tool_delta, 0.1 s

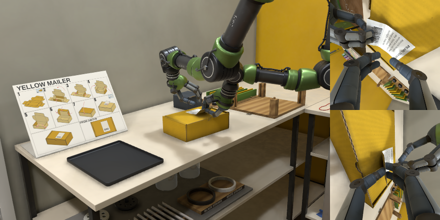R 163 401 1367, -50 53 69, -31 -85 43, 0, tips 0 -5 143, 12 6 146, -12 6 146. L 119 377 1431, 67 74 2, -65 58 49, 20, tips 0 19 145, 12 -18 147, -12 -18 147. Base. Camera 1306, -1 28 96, 100 5 0

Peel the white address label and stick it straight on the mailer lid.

R500500500500500500501t500518490i500482490m500480489 L508510515500500500499t500500500i500500500m500500500 B500500500
